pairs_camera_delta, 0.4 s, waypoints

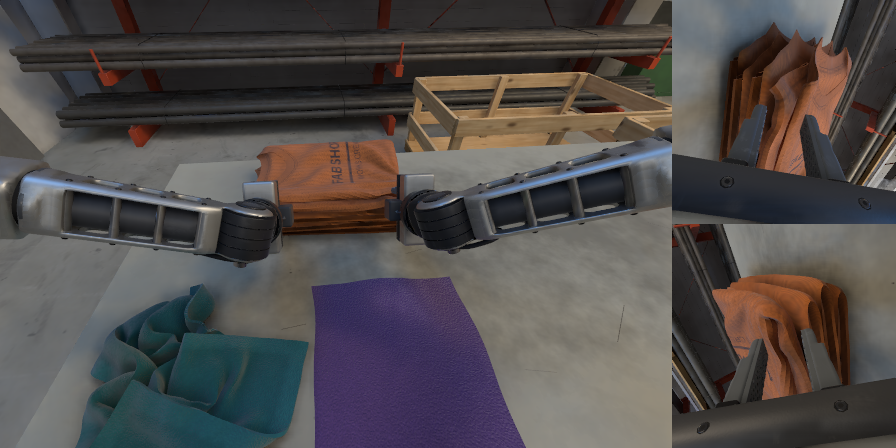R 121 -43 555, -6 -19 98, 4 98 19, 34. L -119 -29 542, -6 -19 98, -4 -98 -19, 34. Base. Head 0 43. Camera 1257, 0 -73 -68

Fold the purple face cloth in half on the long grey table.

R: position x=+11 y=+29 z=-52 rotation rx=-8.4 ry=+0.5 rz=-0.6 | L: position x=+1 y=+28 z=-53 rotation rx=-8.5 ry=-0.2 rz=-0.3 | base forward=+0 left=+0 turn_left=+0.0 | head pan=+0.1 tilt=+0.1
